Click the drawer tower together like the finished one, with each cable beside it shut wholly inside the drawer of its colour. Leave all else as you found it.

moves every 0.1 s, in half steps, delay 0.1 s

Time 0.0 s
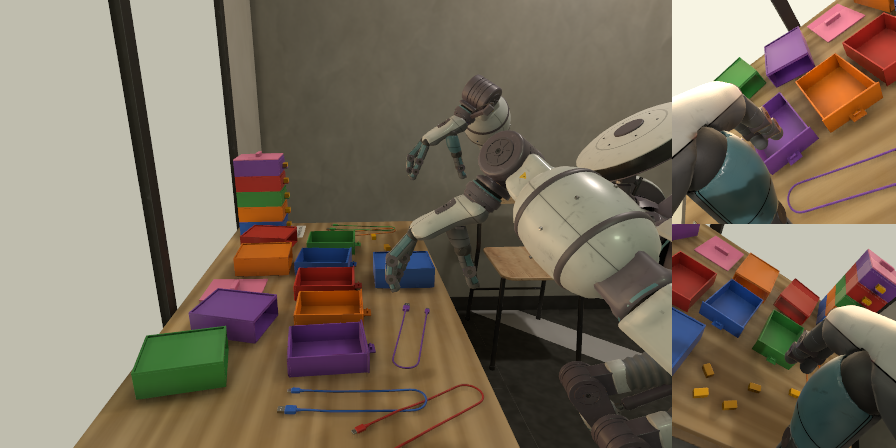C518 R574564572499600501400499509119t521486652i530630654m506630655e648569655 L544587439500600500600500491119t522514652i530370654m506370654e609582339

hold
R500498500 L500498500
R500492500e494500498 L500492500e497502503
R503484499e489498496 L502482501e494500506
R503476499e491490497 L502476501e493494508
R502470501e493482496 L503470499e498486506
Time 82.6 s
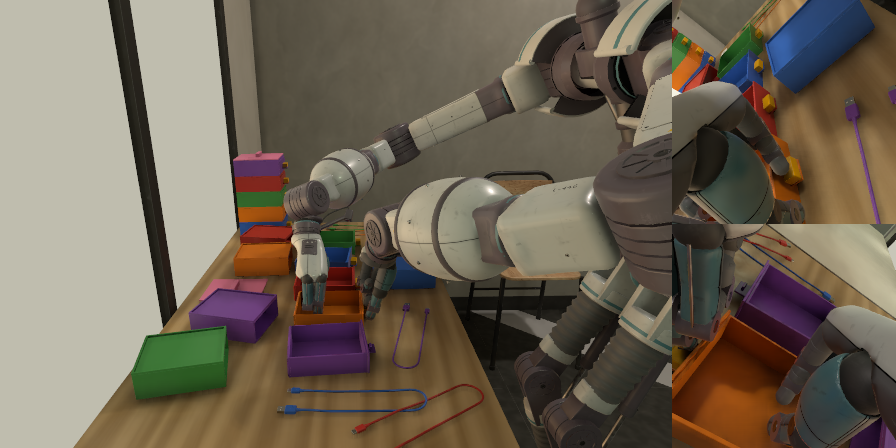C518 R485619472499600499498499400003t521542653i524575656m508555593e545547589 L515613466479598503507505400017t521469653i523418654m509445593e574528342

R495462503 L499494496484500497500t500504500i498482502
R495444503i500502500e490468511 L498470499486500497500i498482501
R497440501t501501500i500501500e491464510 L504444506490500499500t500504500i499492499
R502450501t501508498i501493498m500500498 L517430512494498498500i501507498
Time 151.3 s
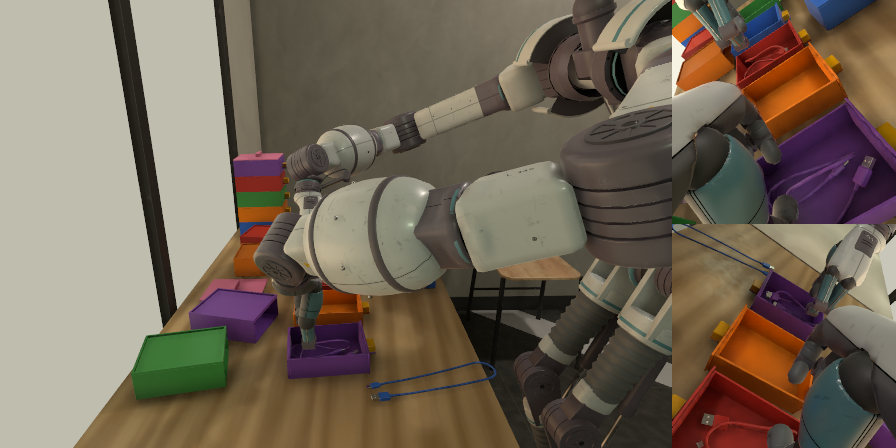C518 R487601498500600499499499400029t524524633i525592635m509554593e554540611 L485611434500600500506500400022t524472634i525412636m509446593e567522344

R559502412500490500500 L499450502t500504500i499496500e503476492
R561506413500490500500 L500472500
R559502412500492500500e477510456
R561500413498492499500e475510454
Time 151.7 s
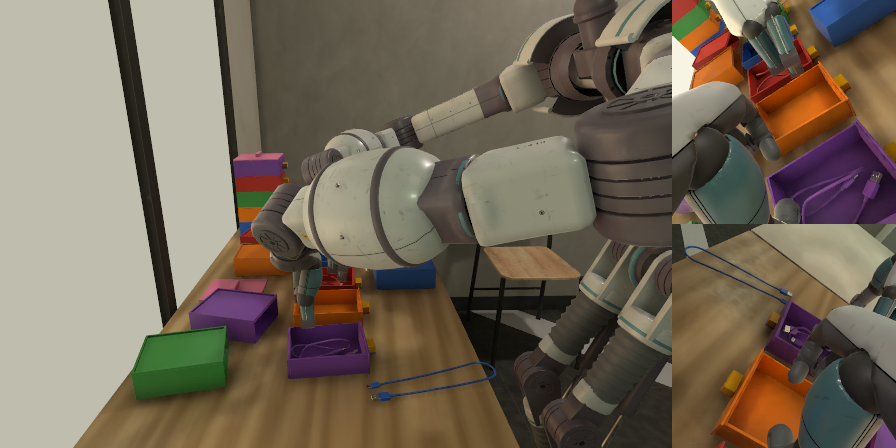C518 R500602480500600500506500400029t524524633i525592635m509554593e550543603 L485601435500600500506500400027t524475634i524408636m509446593e568517343

R561500413498490499500e477512450
R560504415500490500500
R558502414500492500500
R561502413500492500500
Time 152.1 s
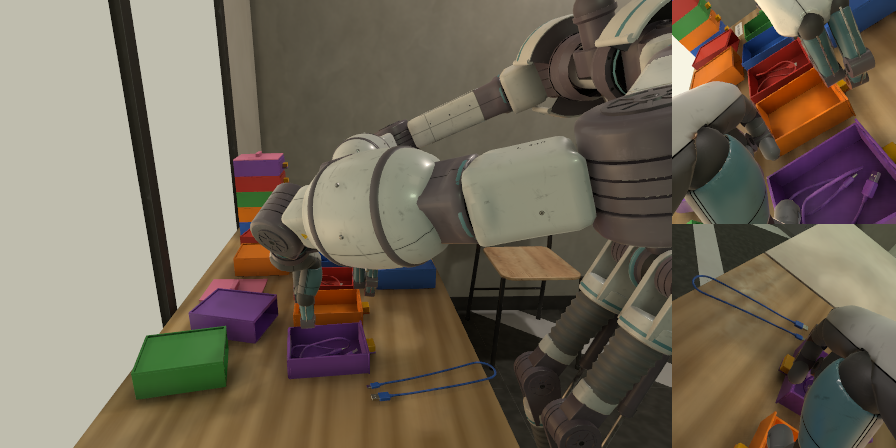C518 R513603461500600500512500401029t524524633i525592635m509554593e545545592 L485601434500600500506500400028t524476634i524408636m509446593e568517343

R561502413498490499500
R561502413498490499500e481514430
R561504413500492500500e482512429
R558502414499492502500e483512425
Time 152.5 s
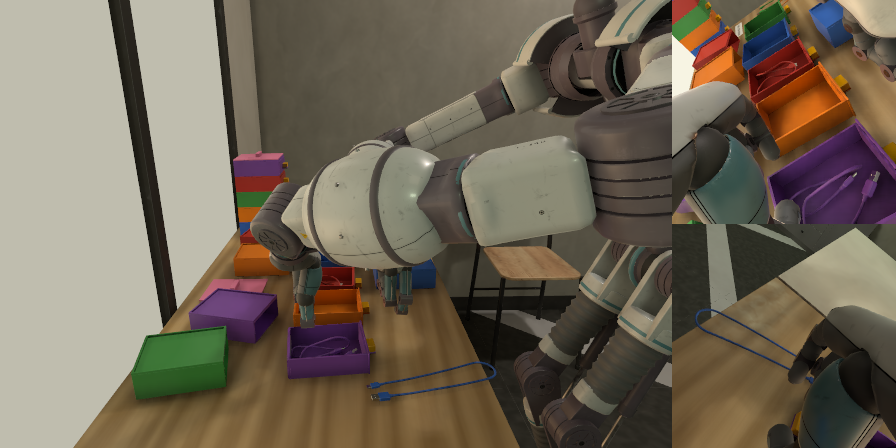C518 R526603443501600500519500402029t524524633i525592635m509554593e541549578 L485601434500600500506500400028t524476634i524408636m509446593e568517343

R557502416500492500500e487514424 L500500500
R550502426498492499500e491512432
R542500438498494499500
R526502466
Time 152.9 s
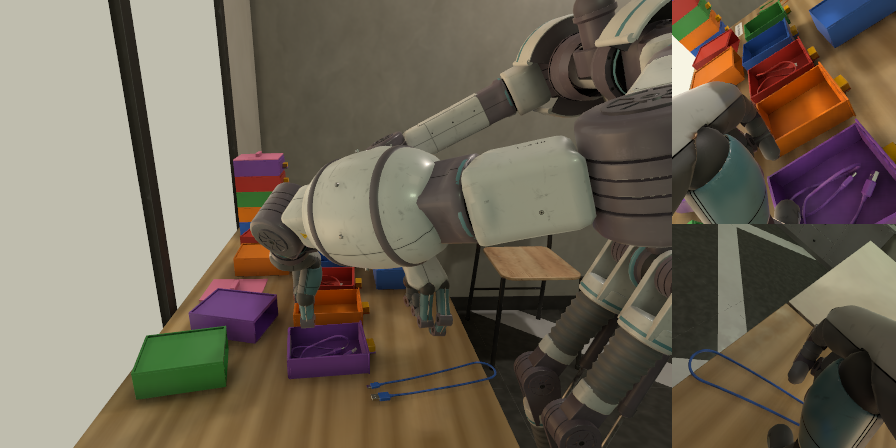C518 R537604425500600500524500403029t524524633i525592635m509554593e538551562 L485601434500600500506500400028t524476634i524408636m509446593e568517343

R510500489
hold
hold
hold
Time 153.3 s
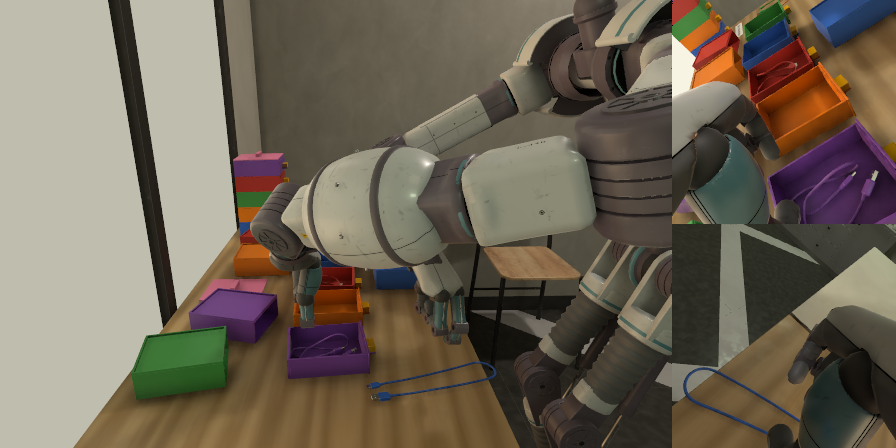C518 R541604421500600500526500403029t524524633i525592635m509554593e538552558 L485601434500600500506500400028t524476634i524408636m509446593e568517343

hold
hold
hold
hold
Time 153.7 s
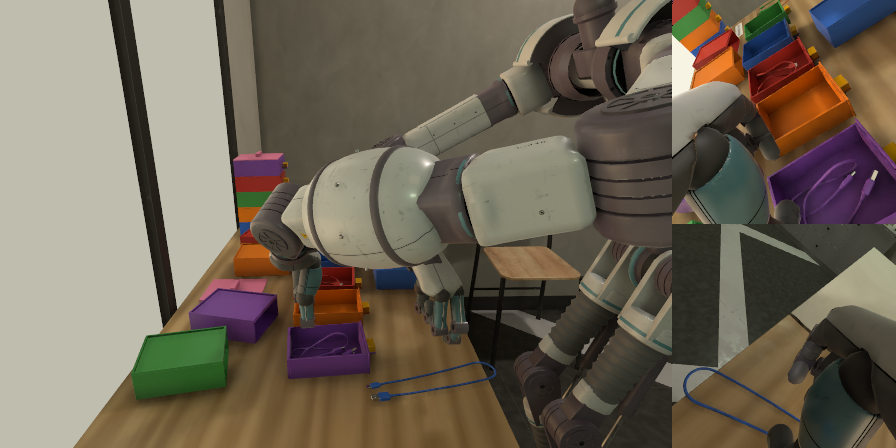C518 R541604421501600500526499403029t524524633i525592635m509554593e538552558 L485601434500600500506500400028t524476634i524408636m509446593e568517343

hold
hold
R511520493499498502500
R521540488
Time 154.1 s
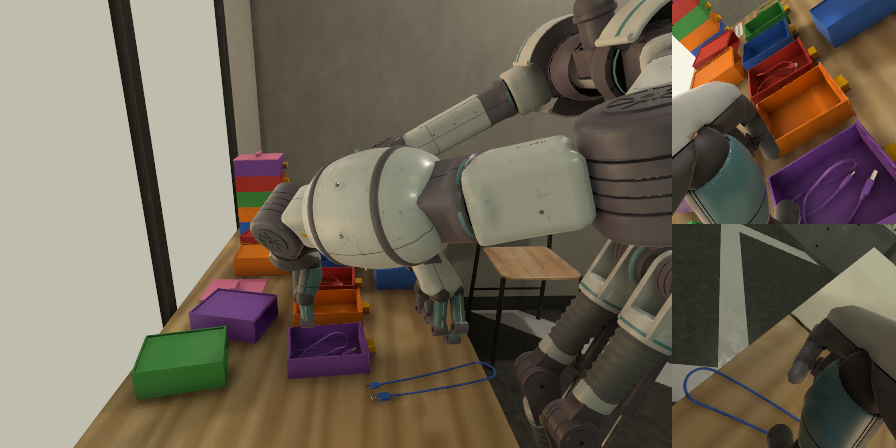C518 R541604421501600500526499403029t524524633i525592635m509554593e538552558 L485601434500600500506500400028t524476634i524408636m509446593e568517343

R528556484498498499500
R527556484498498499500
R523552489498498499500
R515542492
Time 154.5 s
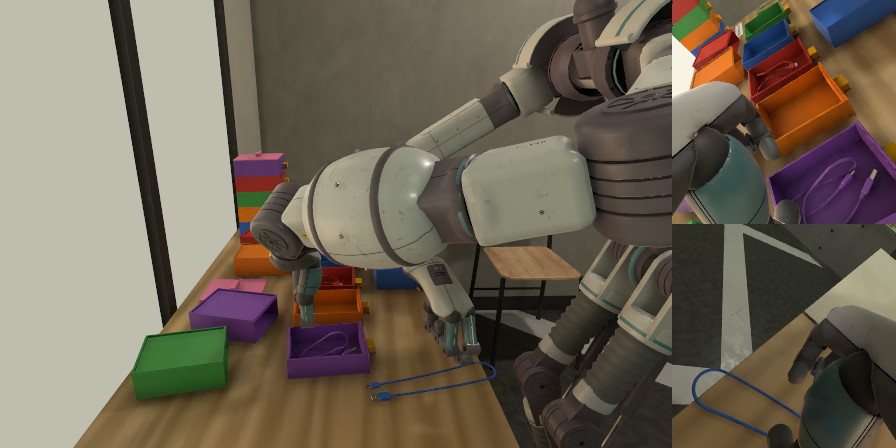C518 R546614418501600499527499404029t524524633i525592635m509554593e541558555 L485601434500600500506500400028t524476634i524408636m509446593e568517343

R508536496
R503534497
R501530498
R502528501
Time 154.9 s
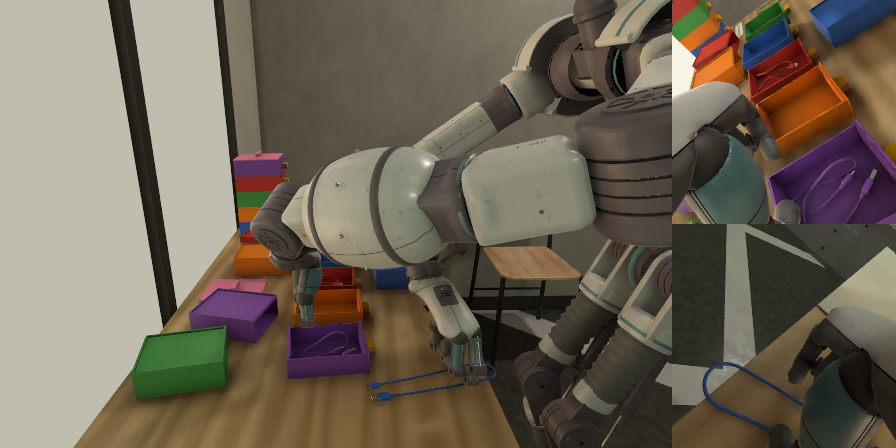C518 R548622417501600498528498404029t524524633i525592635m509554593e544562554 L485601434500600500506500400028t524476634i524408636m509446593e568517343

R500518500
hold
R499506502
hold
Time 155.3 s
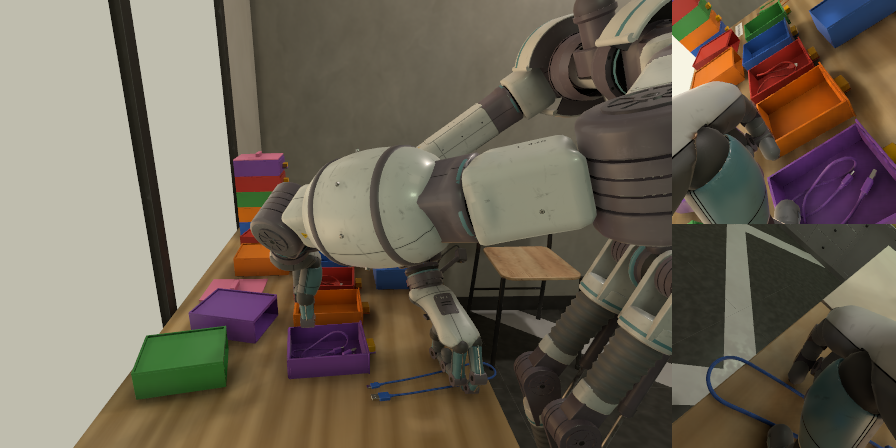C518 R548625416501600498528498404029t524524633i525592635m509554593e545564554 L485601434500600500506500400028t524476634i524408636m509446593e568517343

hold
hold
R499504502
hold
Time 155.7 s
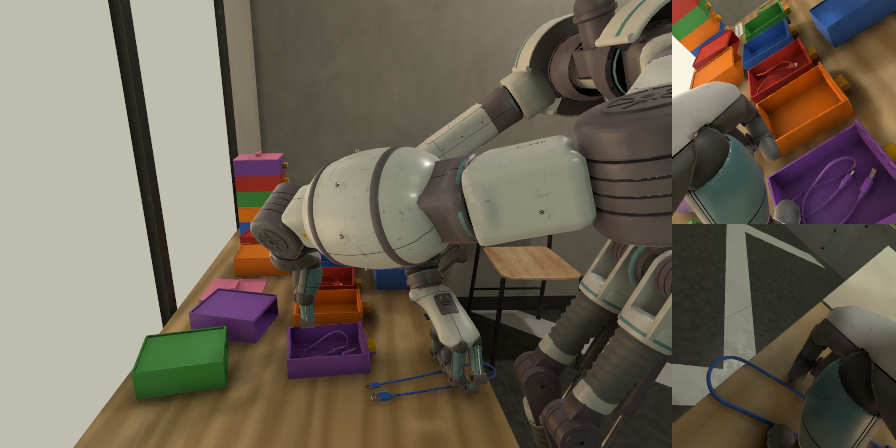C518 R548625416501600498528498404029t524524633i525592635m509554593e545564554 L485601434500600500506500400028t524476634i524408636m509446593e568517343

Ri499501501
Rt500501500i500499501
Rt500505500i500496500
hold
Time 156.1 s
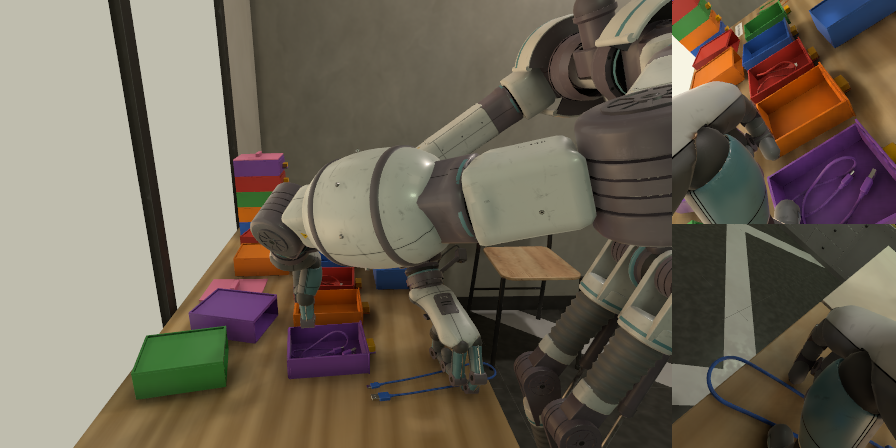C518 R548625417501600498528498404029t524524633i525592635m509554593e545564554 L485601434500600500506500400028t524476634i524408636m509446593e568517343

Rt500505500i501495500
Ri501496501
Ri500496501
Rt500502500i500496501
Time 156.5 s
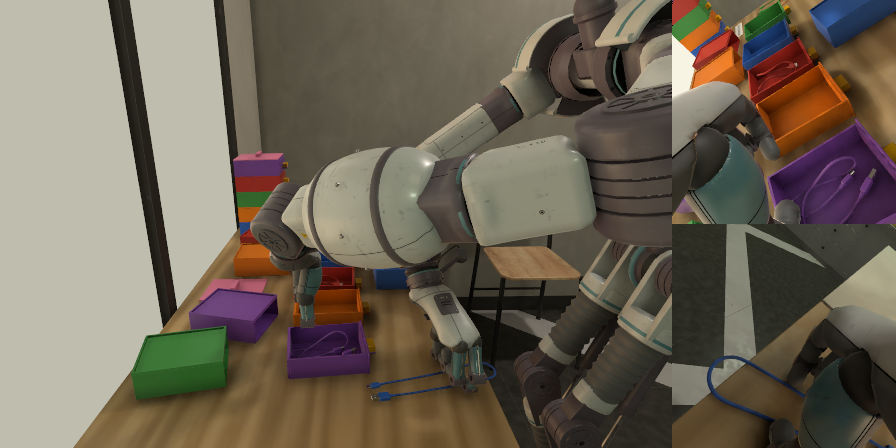C518 R548625417501600498528498404021t524529633i525587634m509554593e545564554 L485601434500600500506500400028t524476634i524408636m509446593e568517343

Rt500502500i500496500
Rt500503500i501495500
Rt500503500
Rt500503500i501496501
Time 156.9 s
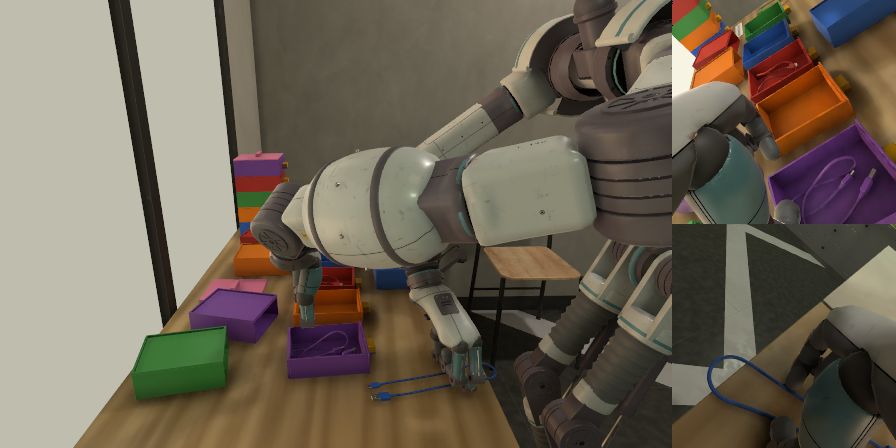C518 R548625416501600498528498404016t524532633i526582635m509554593e545564554 L485601434500600500506500400028t524476634i524408636m509446593e568517343

Rt500503500i500496501
Rt500503500i500496501
Rt500503500i500496500
Rt500503500i501496500
